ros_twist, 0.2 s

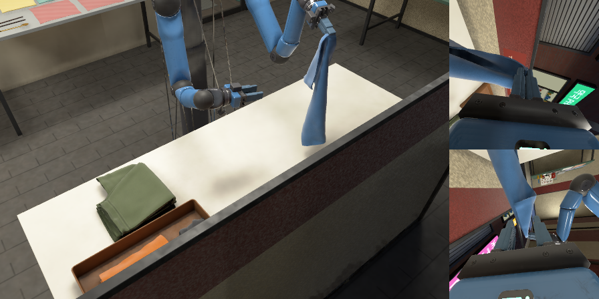R 520 -105 381, 23 96 -13, -97 23 0, 39. L 605 168 573, 91 -23 -34, 33 -8 94, 6. Base. Camera 1419 -946 1246, -57 44 -69, 61 79 0

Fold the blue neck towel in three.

right_twist: {linear: {x: -0.043, y: 0.012, z: -0.001}, angular: {x: 0.06, y: 0.00, z: 0.02}}
right_gripper: {position: 0.036}
left_twist: {linear: {x: -0.028, y: -0.035, z: 0.002}, angular: {x: -0.02, y: -0.04, z: -0.45}}
left_gripper: {position: 0.007}
cmd_vel: {linear: {x: 0.000, y: 0.000}, angular: {z: 0.00}}
